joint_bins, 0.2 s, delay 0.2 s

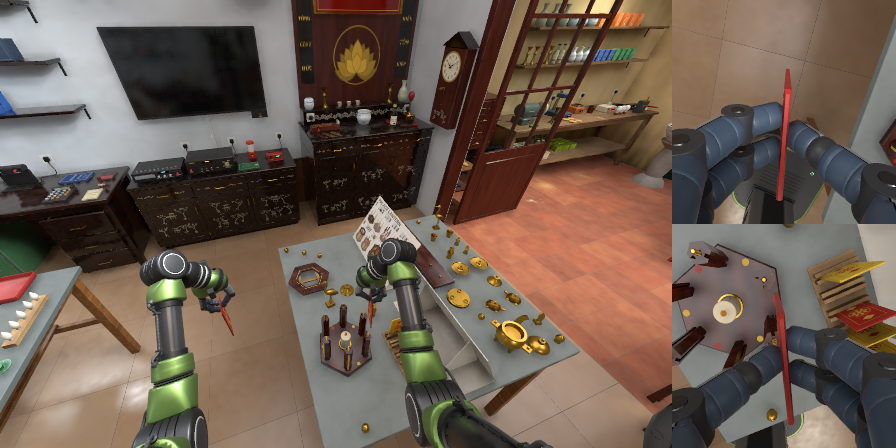R joints 1 25 91 35 -103 103, 634 -182 1125, 12 -11 -99, -8 -99 10, 0, tips 0 -8 145, 12 8 146, -12 8 147. L joints 14 25 97 40 -104 110, 629 286 1165, 13 5 -99, 36 -93 0, 0, tips 0 8 146, 12 -8 146, -12 -7 147. Torso joints 822. Base. Head -6 38. Camera 122 -9 1841, 78 -9 -62, -11 -99 0

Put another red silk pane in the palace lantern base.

128 128 127 128 129 128 0 128 128 128 128 128 128 128 128 128 128 128 127 128 128 128 0 128 128 128 128 128 128 128 128 128 128 128 128 128 128 128
